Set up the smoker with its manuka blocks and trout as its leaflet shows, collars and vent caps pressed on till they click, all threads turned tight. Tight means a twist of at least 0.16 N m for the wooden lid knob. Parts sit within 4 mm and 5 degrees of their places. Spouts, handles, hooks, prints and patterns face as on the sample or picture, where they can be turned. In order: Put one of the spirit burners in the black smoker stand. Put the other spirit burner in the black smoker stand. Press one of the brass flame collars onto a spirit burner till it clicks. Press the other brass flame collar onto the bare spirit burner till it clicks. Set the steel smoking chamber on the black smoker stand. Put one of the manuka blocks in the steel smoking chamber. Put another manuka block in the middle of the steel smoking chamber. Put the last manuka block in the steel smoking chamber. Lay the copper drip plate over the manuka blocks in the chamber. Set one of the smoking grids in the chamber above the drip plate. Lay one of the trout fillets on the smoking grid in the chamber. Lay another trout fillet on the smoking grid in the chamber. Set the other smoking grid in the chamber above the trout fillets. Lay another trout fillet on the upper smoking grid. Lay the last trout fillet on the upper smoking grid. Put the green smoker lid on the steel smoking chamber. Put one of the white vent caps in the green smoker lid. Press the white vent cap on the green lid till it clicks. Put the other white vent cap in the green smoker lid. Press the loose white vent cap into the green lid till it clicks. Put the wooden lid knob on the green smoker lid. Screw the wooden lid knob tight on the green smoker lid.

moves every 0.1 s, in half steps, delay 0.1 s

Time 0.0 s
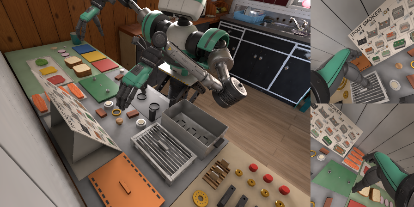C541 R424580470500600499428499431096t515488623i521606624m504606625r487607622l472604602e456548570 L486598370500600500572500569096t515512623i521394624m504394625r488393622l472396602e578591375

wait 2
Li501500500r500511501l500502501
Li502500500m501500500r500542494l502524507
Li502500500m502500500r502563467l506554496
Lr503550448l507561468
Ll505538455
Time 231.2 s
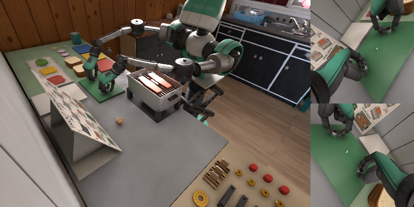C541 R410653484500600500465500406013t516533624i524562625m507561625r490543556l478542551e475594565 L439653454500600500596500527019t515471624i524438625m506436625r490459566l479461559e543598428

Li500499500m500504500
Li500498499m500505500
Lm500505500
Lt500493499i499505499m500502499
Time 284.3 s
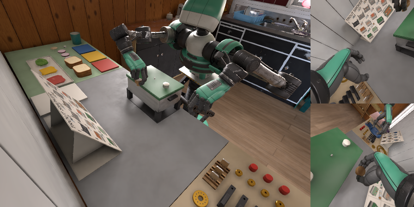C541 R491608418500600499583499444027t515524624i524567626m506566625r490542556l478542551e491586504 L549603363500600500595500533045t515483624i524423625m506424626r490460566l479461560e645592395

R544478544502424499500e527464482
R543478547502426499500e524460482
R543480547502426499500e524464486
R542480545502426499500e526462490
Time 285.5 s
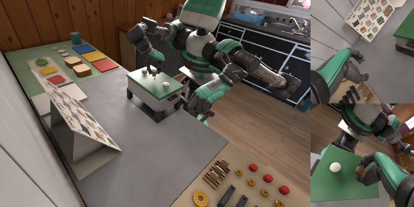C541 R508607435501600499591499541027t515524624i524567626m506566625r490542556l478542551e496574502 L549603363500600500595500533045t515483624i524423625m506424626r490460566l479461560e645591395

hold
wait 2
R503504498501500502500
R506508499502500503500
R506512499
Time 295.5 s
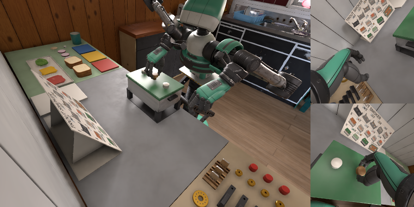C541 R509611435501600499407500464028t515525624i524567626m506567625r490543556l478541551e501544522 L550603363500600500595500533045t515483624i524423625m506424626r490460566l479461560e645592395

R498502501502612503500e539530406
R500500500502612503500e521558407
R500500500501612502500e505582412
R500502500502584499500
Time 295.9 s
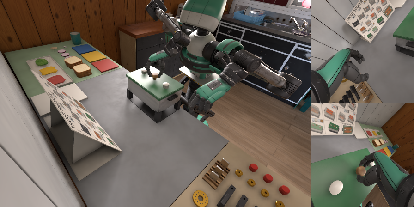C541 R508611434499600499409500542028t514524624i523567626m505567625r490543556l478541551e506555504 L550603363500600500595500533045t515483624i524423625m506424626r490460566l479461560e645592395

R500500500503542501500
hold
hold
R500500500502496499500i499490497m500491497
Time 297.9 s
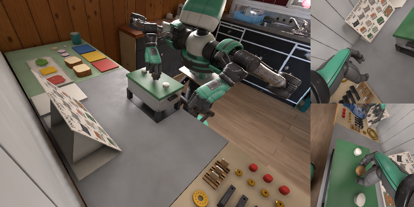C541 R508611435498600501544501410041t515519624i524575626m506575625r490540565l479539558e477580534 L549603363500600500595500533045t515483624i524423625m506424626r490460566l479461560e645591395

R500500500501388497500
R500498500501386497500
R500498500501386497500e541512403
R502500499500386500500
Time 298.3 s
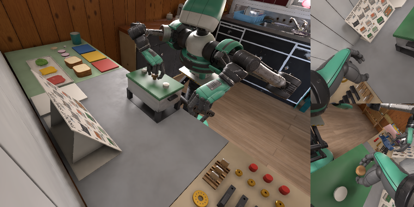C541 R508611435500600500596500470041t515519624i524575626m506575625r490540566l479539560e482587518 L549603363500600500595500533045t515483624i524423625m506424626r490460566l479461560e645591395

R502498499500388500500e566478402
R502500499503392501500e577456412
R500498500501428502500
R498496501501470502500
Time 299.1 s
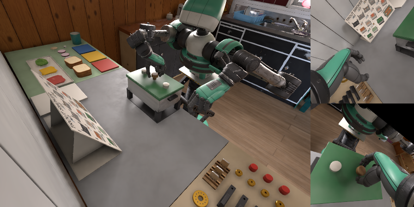C541 R508611435500600500591500542041t515519624i524575626m506575625r490540566l479539560e495581500 L549603363500600500595500533045t515483624i524423625m506424626r490460566l479461560e645591395

R502500499
hold
R500500500
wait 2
R500500500500502500500t500505500i500494500m500495500e500490500
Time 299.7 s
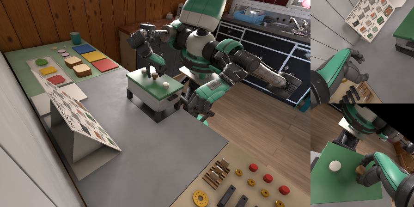C541 R508611434500600500591500542041t515519624i524575626m506575625r490540566l479539560e495581500 L549603363500600500595500533045t515483624i524423625m506424626r490460566l479461560e645591395

R500500500500504500500e499486505
R500498500498506501500i500493500m500495500e495490507
R501498502498506501500t500504500i500498499m500495500e493492508
R500498500500506500500t500504500m500495500e497496506
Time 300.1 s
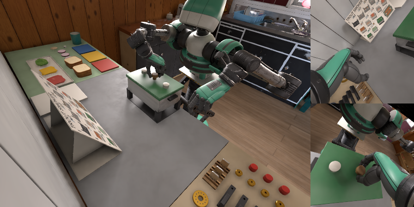C541 R508611434500600500592500539032t515523624i524570626m506570626r490540566l479539560e495578501 L549603363500600500595500533045t515483624i524423625m506424626r490460566l479461560e645591395

R498500501500508500500t500503499i500496499m500498499e494498506
R500502500500516500500t501510498i499491499m500495498r500500498l500500498e487500514
R498502501500530500500t502516496i499489498m500492497r500500497l501500497
R498502501500562500500t502517496i498489498m500491497r500500497
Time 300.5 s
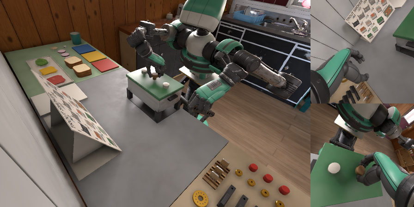C541 R509611434499600500595501530029t514524624i524568626m506568625r490540565l478539559e492578504 L550603363500600500595500533045t515483624i524423625m506424626r490460566l479461560e645592395

R498504501498592501500t503520494i498489497r500500497l501501497
R498504501498608501500t503522493i498488496m499490496r500500497
R498504501498612501500r500500497l500500498e453486603
R500504500499614498500t504521494i498488497r500500497l500500498e469464603
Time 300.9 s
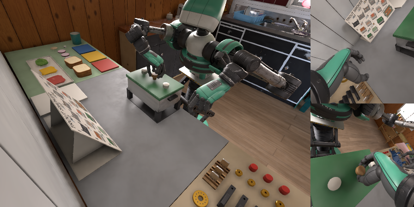C541 R508611434499600500594501466027t514525624i524568625m506567625r490540561l479540555e481577523 L549603363500600500595500533045t515483624i524423625m506424626r490460566l479461560e645592395

R501504502497614499500l500500498
R501504502498610501500m500491497r500501497l500501498
R500504500498608501500e522420554
R500504500498606501500
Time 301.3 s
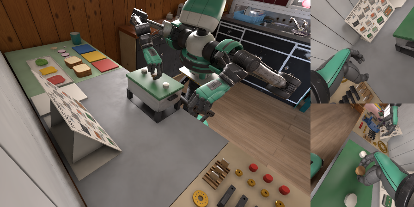C541 R508611434499600501542501409027t514525624i524568625m506567625r490541558l479540553e481564538 L549603363500600500595500533045t515483624i524423625m506424626r490460566l479461560e645592395

R503504501498604501500m500492497r499501499l500501499e557400511
R502504499498602501500
R500504500499604503500
R500504500501608502500t505522494r500501499e564446447
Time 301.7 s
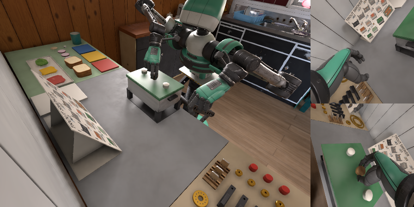C541 R508611435500600500469500405027t514525624i524567625m506567625r490542557l478542552e494545538 L549603363500600500595500533045t515483624i524423625m506424626r490460566l479461560e645591395

R499504498501612502500e551474429
R499504498499612503500e533504417
R499504498499612503500e527522406
R499502498499612503500e533526405
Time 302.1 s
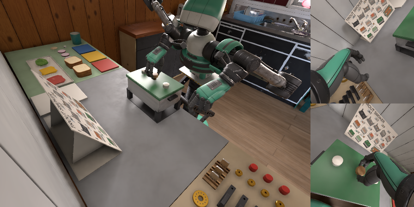C541 R509611435500600499411500455027t514525624i524567625m506567625r490542556l478542551e502544522 L550603363500600500595500533045t515483624i524423625m506424626r490460566l479461560e645592395

R501502497501612502500e538532405
R501502497501612502500e520560406
R501502497501612502500t506523493r500501499e505584412
R499502498501584502500
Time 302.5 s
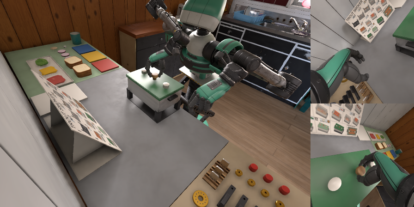C541 R509611435500600499406500533027t513525624i524567625m506567625r490542556l478542551e506555504 L550603363500600500595500533045t515483624i524423625m506424626r490460566l479461560e645591395

R499502498501542502500
hold
Rt507522494m500491497
Rt507521494
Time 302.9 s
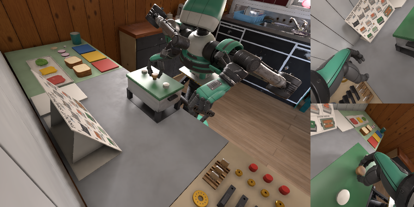C541 R509612435499600499419500558027t514525624i524568626m506567625r490543556l478542551e507558501 L550603363500600500595500533045t515483624i524423625m506424626r490460566l479461560e645591395

R499500498502492499500t503510498i499494499m500496499
R499500498502478499500t499500500i500501500m500501500
R496500498502448499500t499499500
R496500498500416500500t499499500i500501500m500502500
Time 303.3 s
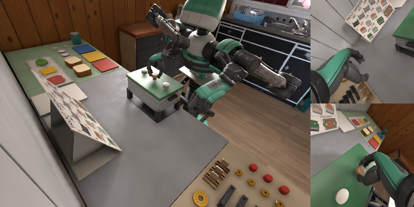C541 R509611435500600500413500549030t514523624i524569626m506568625r490543556l478542551e505557503 L549603363500600500595500533045t515483624i524423625m506424626r490460566l479461560e645591395

R498500501500394500500t500499500i500502500m500502500e449484568
R502500503502388499500t500498500i500504500m500503500
R502500503502388499500t500496500i500506500m500505500r500499502l500499503e439504586
R500500500502386499500t501496500i500504500r500498506
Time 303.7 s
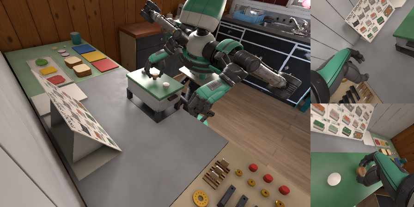C541 R509612434500600500403500477036t514521624i524572626m506571625r490543556l478542551e493556519 L549603363500600500595500533045t515483624i524423625m506424626r490460566l479461560e645592395

R500500500502386499500t501498500r500498504l501497504e440530588
R500500500501386497500t501500500r500497504l501499505
R501498502499388498500r500498504
R498500501499388498500
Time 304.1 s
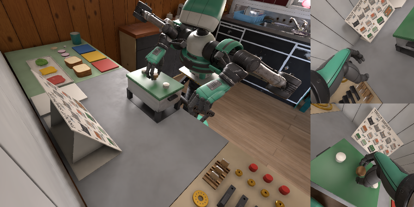C541 R509612434499600501451501413041t515518624i524575626m506575625r490540562l479539557e482565534 L549603363500600500595500533045t515483624i524423625m506424626r490460566l479461560e645591395

R500500500501388497500l500500502e468568528
R499498498501390497500r500501502
R499498498501390497500
R500500500501390497500
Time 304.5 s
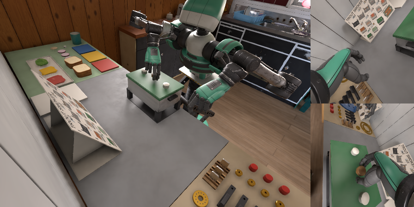C541 R508611434499600501527501404041t515518624i524575626m506575625r490540565l478539559e477579535 L549603363500600500595500533045t515483624i524423625m506424626r490460566l479461560e645591395

R500500500501388497500e509546435
R500498500499386498500
R501498497499386498500
R501500497500386500500e550502398
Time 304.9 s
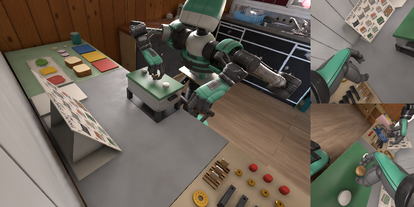C541 R508611434499600500588500453041t515518624i524575626m506575625r490540566l478539560e481587520 L549603363500600500595500533045t515483624i524423625m506424626r490460566l479461560e645592395

R500500500503386501500
R501498502503386501500e575462406
R501498502503412501500e566454430
R500496500501456502500
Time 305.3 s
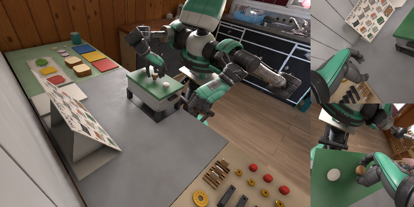C541 R509612434501600500593499536041t515518624i524575626m506575625r490540566l478539560e494581501 L549603363500600500595500533045t515483624i524423625m506424626r490460566l479461560e645592395

hold
hold
hold
hold
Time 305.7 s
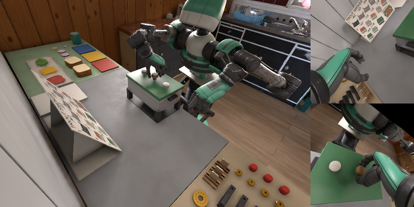C541 R508611434500600500591500541041t515518624i524575626m506575625r490540566l478539560e495580500 L549603363500600500595500533045t515483624i524423625m506424626r490460566l479461560e645591395

Rt500503500i500496500m500497500
R500500500500504500500t500505500i500494500m500495500e499490505
R498500501500506500500t500505500i500494500e497486511
R498498501500506500500t500504500i500494500m500495500
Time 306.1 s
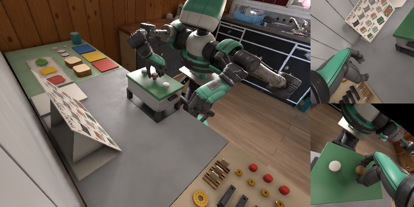C541 R508612434500600500592500540034t515522624i524571626m506571625r490540566l478539560e495579501 L549603363500600500595500533045t515483624i524423625m506424626r490460566l479461560e645591395

R500498500498506501500t500504500i500499499m500495500
R500500500500508500500t500504500m501500500
R498502501500516500500t501507499i499493499m500497499l501500499
R498502501500530500500t501514496i498489498m500493497r500500497l501500497
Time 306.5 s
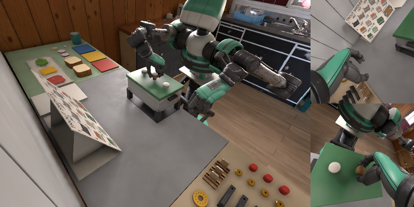C541 R508612434500600500595500533030t515525625i524570625m506570626r490540566l479539559e494579503 L549603363500600500595500533045t515483624i524423625m506424626r490460566l479461560e645591395

R501502502498562501500t502515496i498489498m500492497
R500504500498592501500t503517495i498488497m500491497r500500497
R498504501498608501500t503520494i498488497r500500497l500500498e441492603
R498504501500612500500t503522494i498487497m499491497l500500498
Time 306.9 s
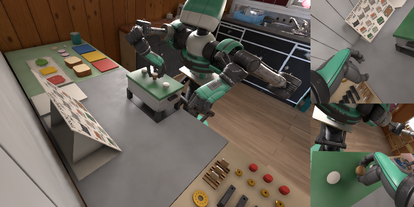C541 R508612434499600500599501486028t514525624i524568626m506568625r490540562l479539557e483578518 L549603363500600500595500533045t515483624i524423625m506424626r490460566l479461560e645591395

R500504500499612498500r500500497l501501498e469464603
R500504500497612499500r500500497l501501498
R500504500498610501500l500501498
R500504500498608501500
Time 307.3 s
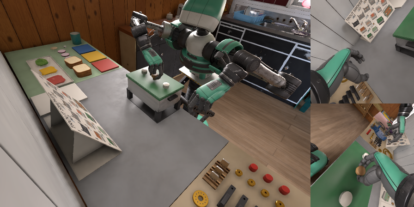C541 R508611434500600500558500419027t514525624i524567626m505567625r490540559l479540554e480569536 L549603363500600500595500533045t515483624i524423625m506424626r490460566l479461560e645592395

R500504500498606501500t504522493r500501498l500500498e540404534
R500504500499604503500
R500504500499604503500
R498504501499606503500t505522493r499502499l500501499
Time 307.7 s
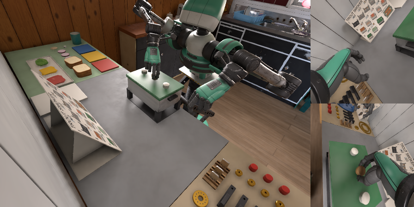C541 R509611434500600500487500401027t514525624i524567626m505567625r491541557l479541552e490549539 L549603363500600500595500533045t515483624i524423625m506424626r490460566l479461560e645591395

R498504501501608502500e565446449
R497504499501610502500e550476430
R499504498499612503500e532506415
R499502498499612503500e534514407
